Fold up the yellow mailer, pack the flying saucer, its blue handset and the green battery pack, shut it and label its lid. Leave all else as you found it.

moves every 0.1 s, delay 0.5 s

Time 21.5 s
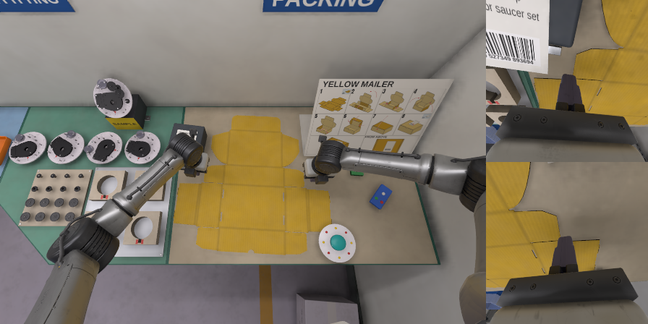C568 R559696316500600500600500502000e619606283 L456696322500600500599500485000e412632256 E489569

R500502500
hold
hold
R497501501 L502502501
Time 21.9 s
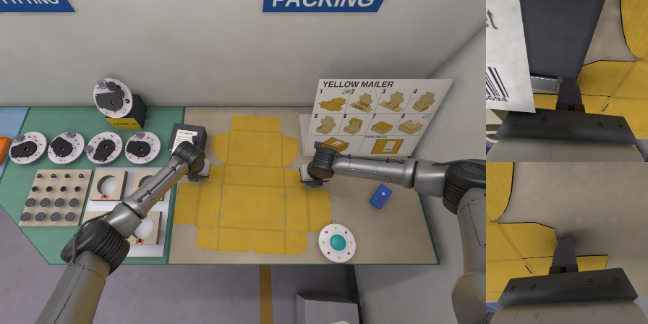C568 R559706316500600500600500502000e615611283 L456706322500600500599500486000e416635255 E489569

R495500502500499500500 L505501501
R492500503 L507501501
R493500502 L509500501
R497499501504500500500 L508499500504500499500
R497498500508500501500 L507498500508500498500
R496497500511500501500 L506497499511501497500
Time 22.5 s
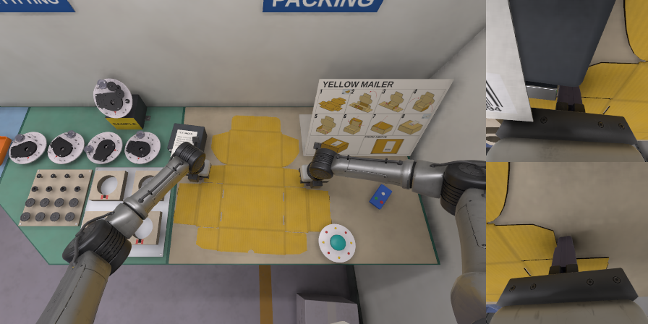C568 R559707316500600500600500502000e615612283 L456707322500600500599500486000e417635255 E489569

R495496500513499501500 L506496499513501497500e485504487
R495496500514499502500 L506496499514501497500
R494496500514500502500 L507496500513500496500
R494495500509506502500e501502496 L507496499508494497500
